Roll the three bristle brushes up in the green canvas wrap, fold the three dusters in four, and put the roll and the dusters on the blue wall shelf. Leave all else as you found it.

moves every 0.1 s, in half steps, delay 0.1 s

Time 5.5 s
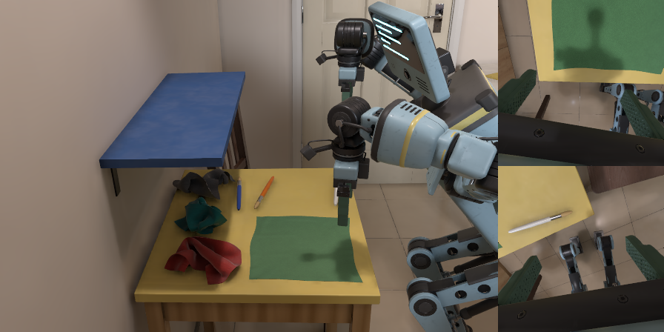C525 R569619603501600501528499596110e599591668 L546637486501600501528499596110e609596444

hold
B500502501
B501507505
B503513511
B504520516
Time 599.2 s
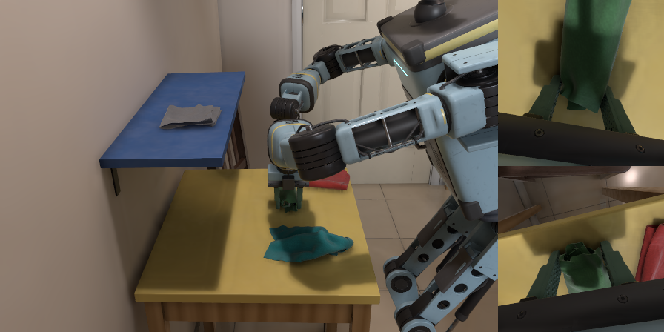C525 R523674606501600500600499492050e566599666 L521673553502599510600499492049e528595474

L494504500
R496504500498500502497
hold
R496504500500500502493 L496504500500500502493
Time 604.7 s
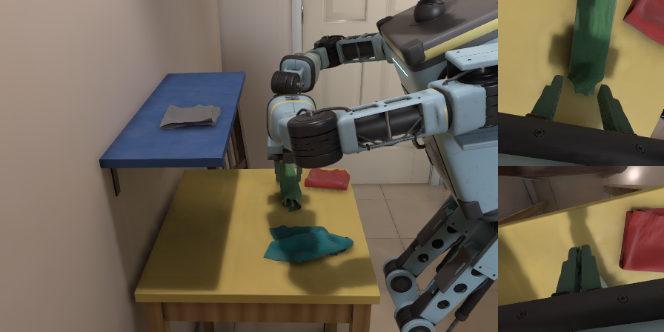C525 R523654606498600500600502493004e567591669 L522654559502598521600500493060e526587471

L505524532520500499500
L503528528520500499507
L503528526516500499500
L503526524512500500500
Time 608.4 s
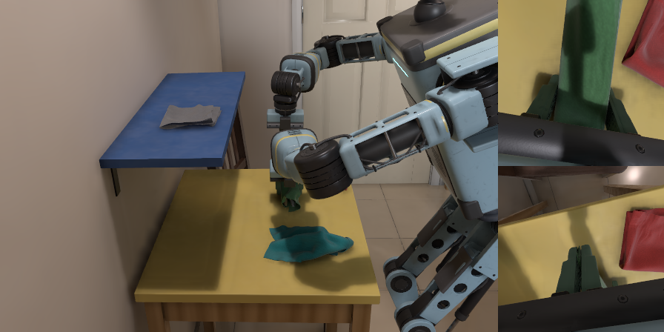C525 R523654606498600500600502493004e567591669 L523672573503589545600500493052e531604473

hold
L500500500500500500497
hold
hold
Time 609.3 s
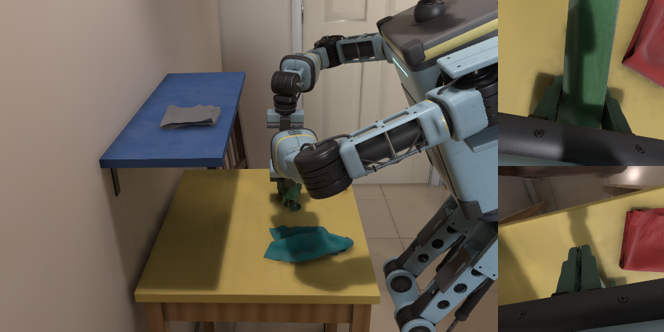C525 R523654606498600500600502493004e567591669 L523672573503589545600500493043e531604473

L500500500500500500497
hold
hold
hold
L500500500500500500497
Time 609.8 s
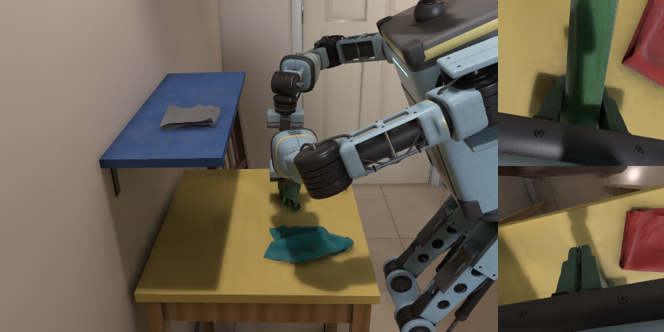C525 R523654606498600500600502493004e567591669 L523672573503589545600500493037e531604473

hold
L500500500500500500497
hold
L500500500500500500497
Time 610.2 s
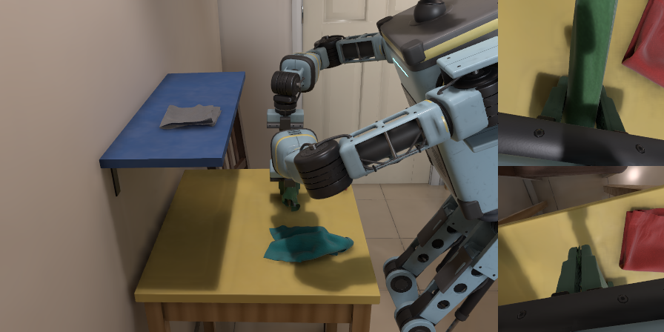C525 R523654606498600500600502493004e567591669 L523672573503589545600500493033e531604473

hold
L500500500500502500497
hold
L500500500500500500497
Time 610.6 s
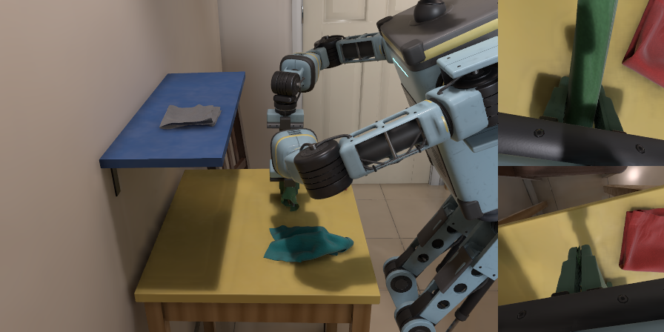C525 R523654606498600500600502493004e567591669 L523672573504589545600500493029e531604473

hold
L502500500500500500497
hold
L500502500500502500497
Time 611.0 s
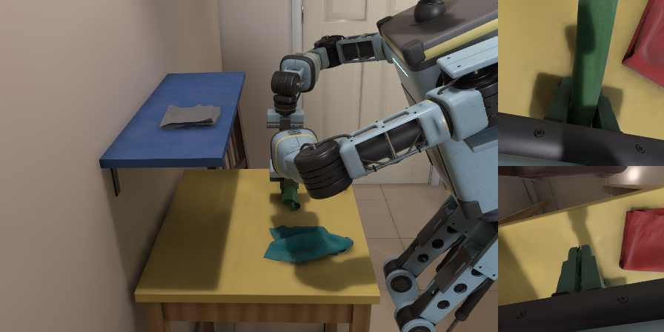C525 R523654606498600500600502493004e567591669 L524671573503589545600500493025e531604473

hold
L500500500500500500497
hold
L500500500500500500497
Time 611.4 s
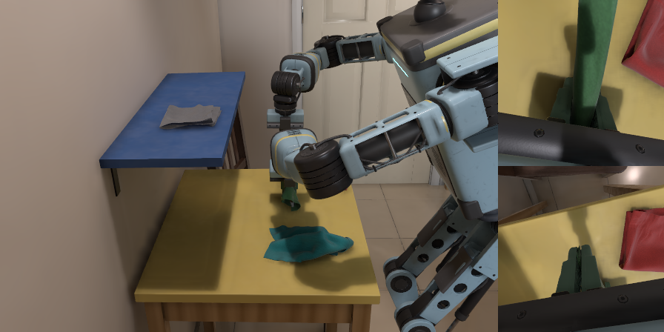C525 R523654606498600499600502493004e567591669 L524672573504589545600500493020e531604473

hold
L500500500500502500497
hold
hold
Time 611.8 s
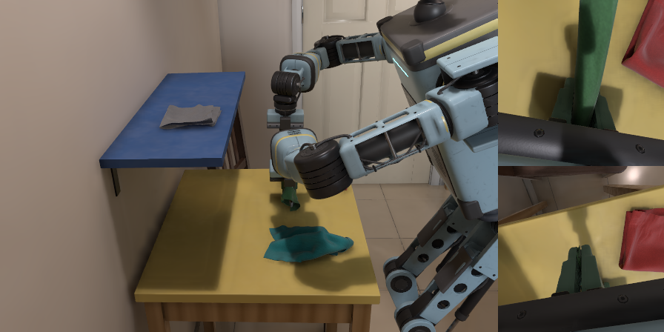C525 R523654606498600499600501493004e567591669 L523671573504589545600499493018e531604473

hold
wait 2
R500498502498500500500 L502496498496500502500
R500496504494500502500 L502490498494500502500
R500494504490500502500 L500484498490502502500
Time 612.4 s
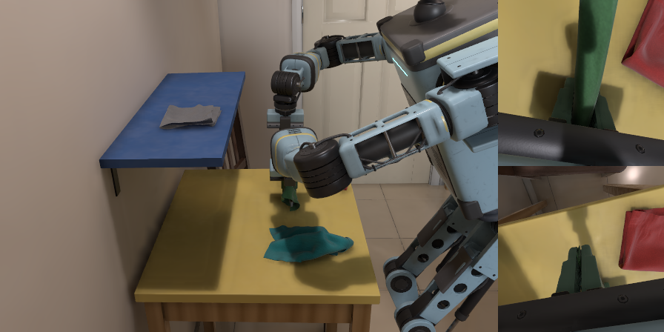C525 R523653606498600498600501493004e567591669 L523671573503590544600500493018e531603474

R500492506486500503500 L500478496486502501500
R498492506484500503500 L500474496484500501500
R498494504482500503500 L500472496484500503500
R498494504482500503500 L500472494482502503500
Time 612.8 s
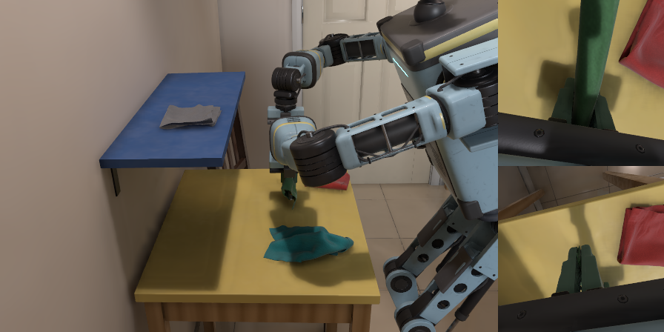C525 R523652607497599488600502493004e572590673 L523666572502594535600500493018e529599477

R498494504482500503500 L498472494482502503500
R498494502486500503500 L498474496484502503500
R498494502488500502500 L500480496486500503500
R498496500490500502500 L500484496490500502500
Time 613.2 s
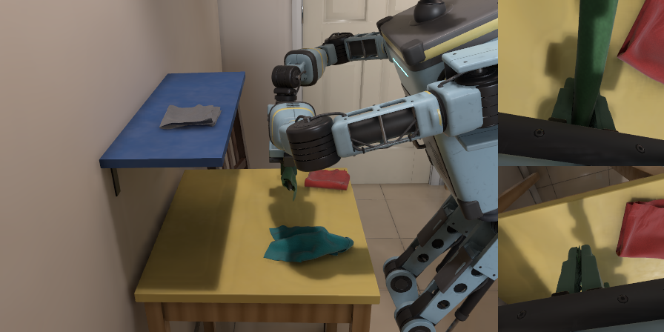C525 R523651607495597475600503492004e578590677 L523660571500598522600501493018e527592483

R498498500492500502500 L500490498494502502500
hold
hold
hold
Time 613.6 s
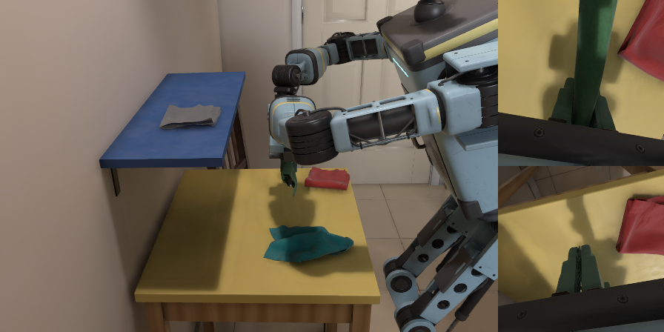C525 R522650607494596472600504492004e579590678 L523659571499598519600502493018e527591484

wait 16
R500490500 L500490500
R500480500 L500478498
R498468500500500502500 L500466498498500502500e494474498
R498460500 L500460498e494468500
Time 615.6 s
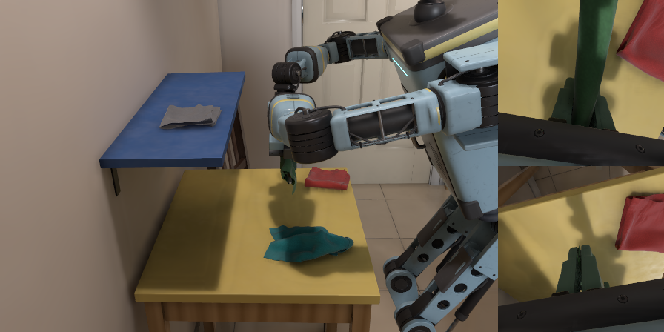C525 R522647607494596472600504492004e579589678 L523655570499598519600503493018e526588484

R498450500500500502500 L498450498
R498446498498500502500 L498444498500502502500
R498446498498500502500 L498444498
R498444498500500502500 L498442498500502504500
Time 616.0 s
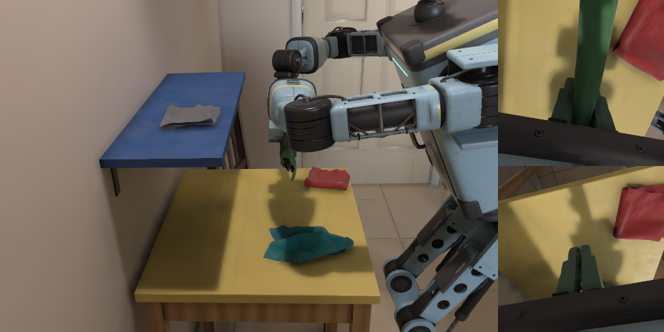C525 R522637607493595471600506492004e579586678 L522645570498598519600504493018e525583483

R498444498500500504500 L498444498
R496444498 L498444498498500502500
R496444498498500502500 L496444498498500502500
R496444498e494474498 L496444498e498462498
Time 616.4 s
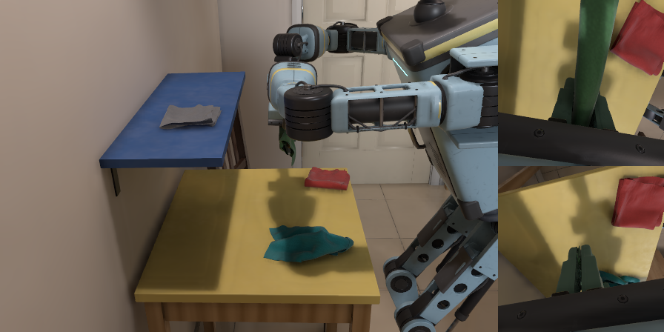C525 R521625606490595471599508493004e578582679 L521633570495598518600506493018e525577482

R496446496500500502500 L496444498500502502500
R496444496500500504500 L498442498500502504500
R496442498500500504500 L498442498500500504500
R496440498500500504500 L496442498500500504500
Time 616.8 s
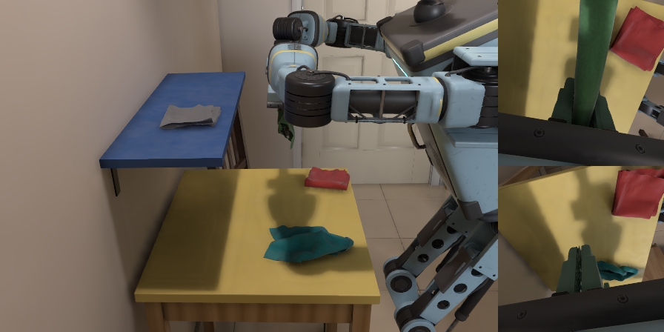C525 R521613606489595471599510493004e577577678 L520621569493598518599508493018e525569482

R496440498500500504500 L496440498
R494438498500500504500 L496438498500502504500
R494438496500500504500 L496440498
R494440498500500504500 L496440498500500504500e506462500
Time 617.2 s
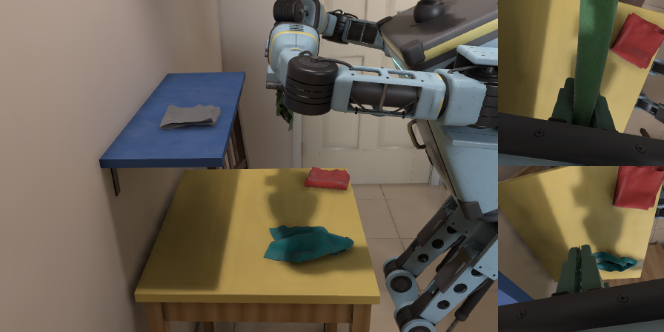C525 R519598605486595471599513493004e574572677 L519606569490598518599511493018e525561482

R496442498500500504500 L494440500500500504500e508458500
R494442498500500504500 L494442500500502504500
R492446496500500504500 L492448498500502504500
R490452496500500504500 L490452498500500504500
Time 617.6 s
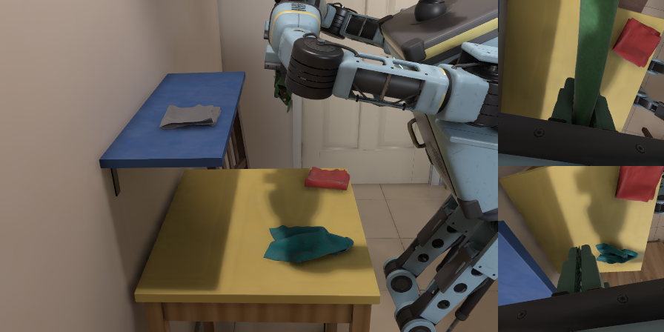C525 R518586605483594472599515493004e571567675 L518594568487597518599514494018e527553482

R488452498500500506500 L488454498500500504500
R484454499500500506500 L484456501500500506500
R474456499500498508500 L474456499500500508500
R460458500500498510500 L460458500500500510500
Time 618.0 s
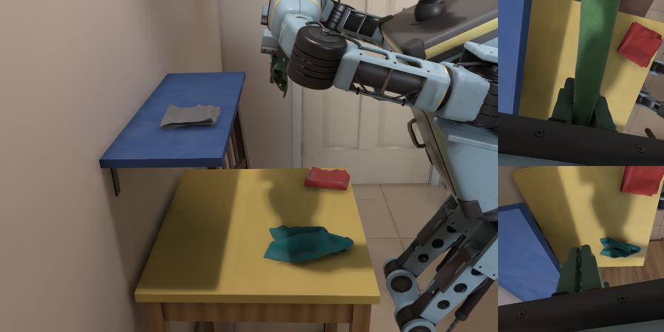C525 R514576605479594472598520494004e568562672 L514584568483597519598518495017e528548483

R450462500500500510500 L450462500500500510500
R444470502500500510500 L444470502500502510500
R444482502500500510500e483484483 L442480504500502510500
R444492504500500510500e483494485 L444492504500500510500
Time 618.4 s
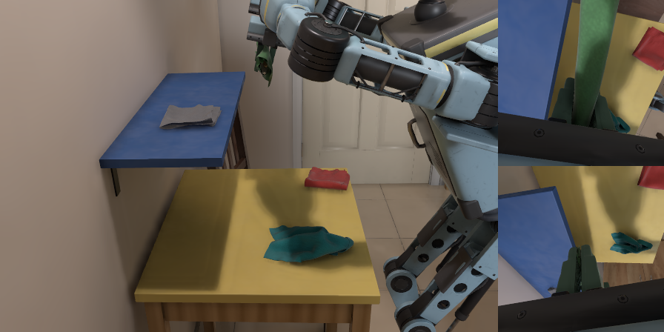C525 R503570605473592472596526494004e563559667 L502578569476595519597525495018e529546485

R444498504500500510500e483498485 L442498504500500510500e502494512
R442500504500500510500 L442502504500500510500
R442500504500500510500 L440500504500500510500
R442508504500500510500 L440508504500500508500
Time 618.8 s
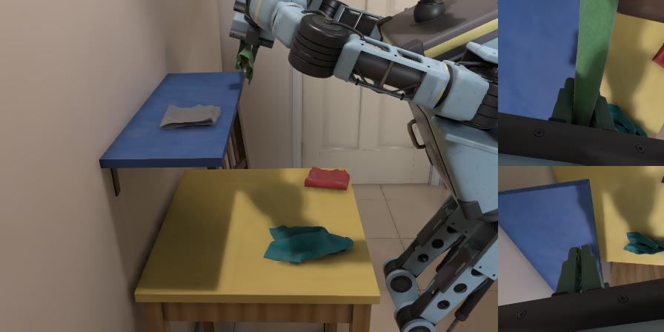C525 R491570606467590472594532495004e559559664 L490578570470593519595531496018e529546488

R442504504500500510500 L440506504500500508500
R442506504500500510500 L442508504500500510500
R446510504500500512500 L444514504500500510500
R448516504500500512500 L446518504500502512500
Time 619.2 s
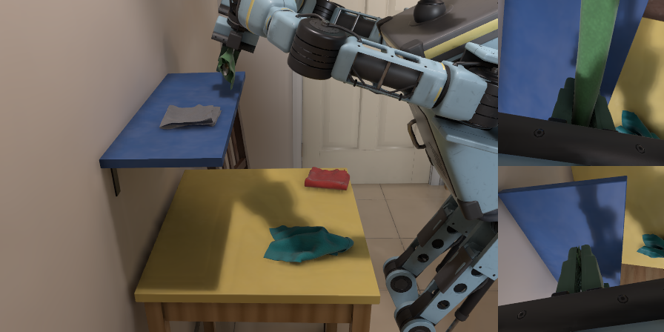C525 R480571607462588472592538495004e556560661 L479579570465592519593536497018e529547491

R454520504500500510500 L452520504500502510500
R462520502502500508500 L460522502500500508500
R472514501502500508500 L472518501500500506500
R482510501 L482512503500500506500
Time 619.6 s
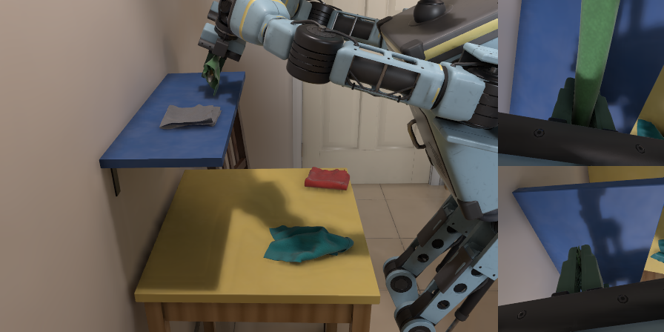C525 R471575607457586473590544496004e554562658 L469583571459589520591542497017e529551494

R492504502 L492506502
hold
hold
R500500498
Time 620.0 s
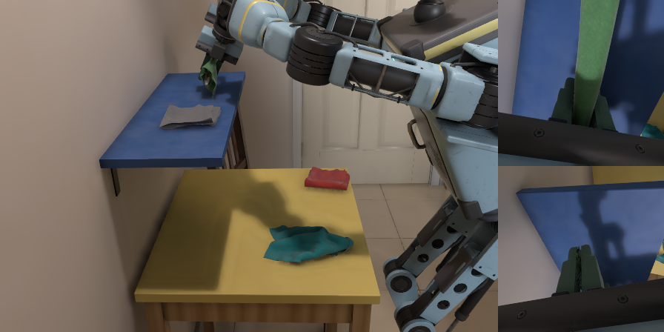C525 R469576607455585473589545496004e553562658 L468584571457588520590544498017e529552495

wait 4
R500502500498500502500 L502502500
R502504500 L502504500498502502500
R504508500498498502500 L504506500
R504510502498498504500 L506508500496500502500
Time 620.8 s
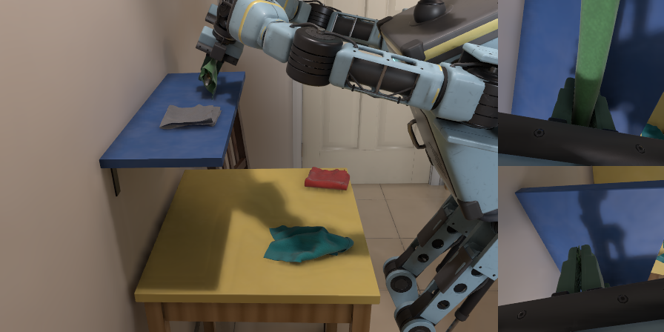C525 R470576607455585473589546496004e554564659 L468584571457588519589545497018e528552494

R506512502496500504500 L506510500496500504500e500494498
R506512502496500504500 L508508500496500504500
R508512500496498504500 L510506500496500504500
R508512500496498504500 L510510498496500502500
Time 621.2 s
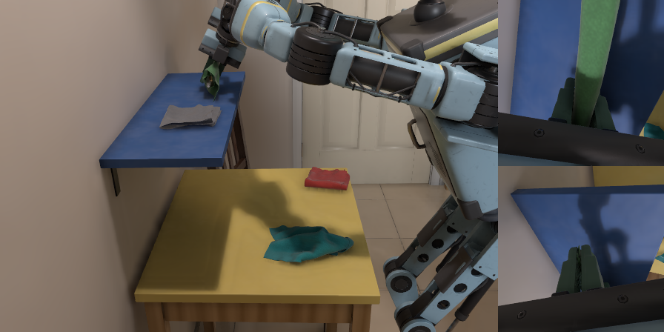C525 R471579608453583470588548496004e556565661 L469586571455587518588547497018e528551494

R508512500 L510508498496500502500
R508512500496500502500 L510508498496500502500
R510512500496498504500 L510506500496500502500
R510512502496498504500 L512508500496500502500
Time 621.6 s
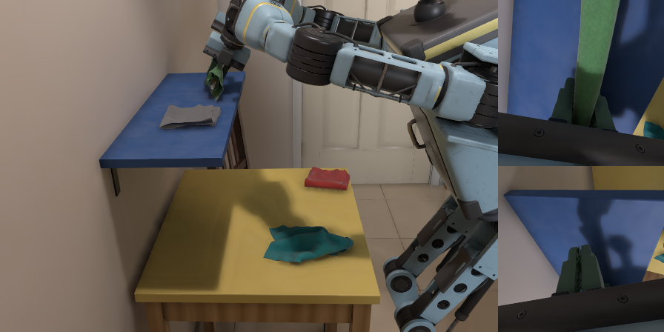C525 R473581607452581468587550496004e558568664 L471588571453587515588548496018e528551493

R510510502 L512506500496500502500
R508508500496500502500 L508504498496500502500
R506506500 L506504498
L506504500
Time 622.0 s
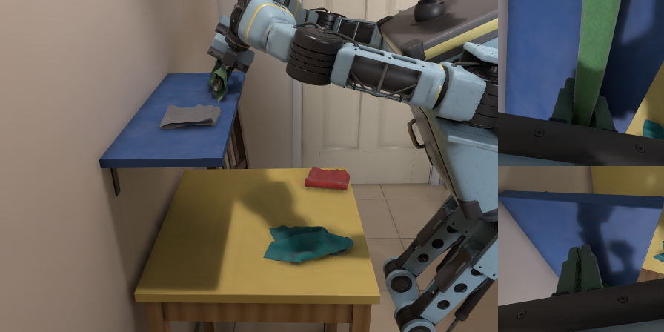C525 R475584607450579465586552495004e561571667 L473589571451586512587550496017e528551492

R502500500 L506504500498502500500
hold
hold
hold
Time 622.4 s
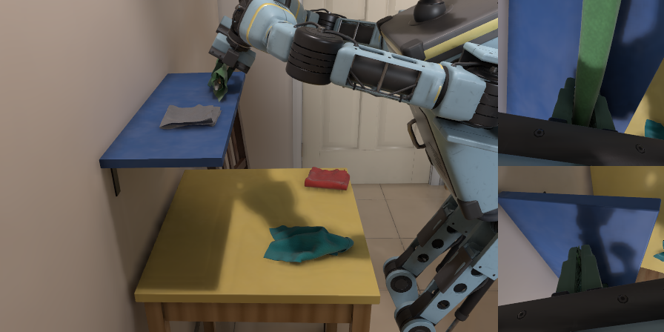C525 R475584607450579465586552495004e561571667 L473589571450586512586551495017e528551492

R500500500500502500500 L502504500500500498504
R500502502500504500500 L500502500500500498511
R500504502502508500500 L498500500
R500506502502510498500 L498502500500502498511
